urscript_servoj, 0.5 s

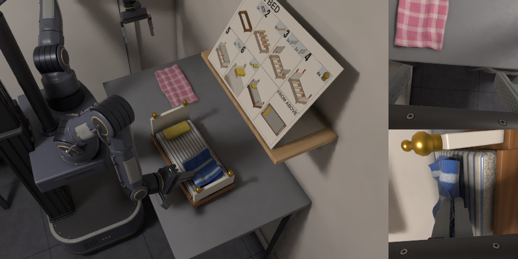R joints 36 27 -32 128 109 66 -78, 392 -429 861, 90 8 -42, -42 -4 -91, 3. L joints 67 47 80 93 -40 78 -72, 452 281 935, 0 -47 -88, -100 -1 0, 110. Torso joints 460. Base. Camera 138 -1022 2019, 25 54 -81, 91 -40 1
servoj([0.6216, 0.4751, -0.5527, 2.2422, 1.8965, 1.1489, -1.3637]) # right
rq_move(247) # right
servoj([1.1684, 0.8287, 1.4009, 1.6240, -0.6963, 1.3636, -1.2635]) # left
rq_move(0) # left
set_torso([0.460])
set_base([0.000, 0.000, 0.0000])

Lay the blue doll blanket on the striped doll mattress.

servoj([0.6338, 0.4875, -0.5552, 2.2301, 1.8883, 1.1593, -1.3609]) # right
rq_move(220) # right
